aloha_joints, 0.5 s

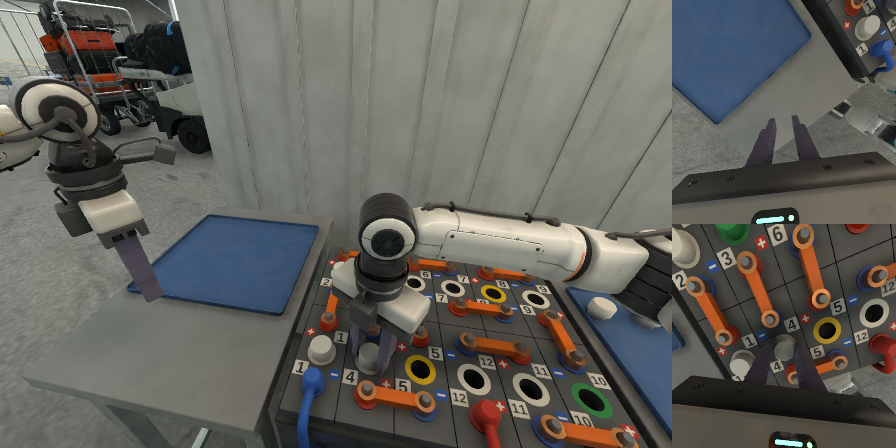R joints 81 32 -81 110 84 -97 125, 409 -102 34, 0 0 -100, -74 -67 0, 37. L joints 97 43 -81 89 -85 104 -4, 500 242 150, 0 0 -100, -77 -64 0, 30. Torso joints 314. Base. Camera 158 -12 463, 83 -11 -54, -13 -99 0
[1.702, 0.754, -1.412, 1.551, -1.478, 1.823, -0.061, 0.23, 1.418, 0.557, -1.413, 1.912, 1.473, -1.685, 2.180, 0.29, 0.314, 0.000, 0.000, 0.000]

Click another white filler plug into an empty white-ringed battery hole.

[1.705, 0.752, -1.410, 1.549, -1.476, 1.827, -0.062, 0.23, 1.430, 0.558, -1.417, 1.913, 1.484, -1.683, 2.182, 0.39, 0.313, 0.000, 0.000, 0.000]
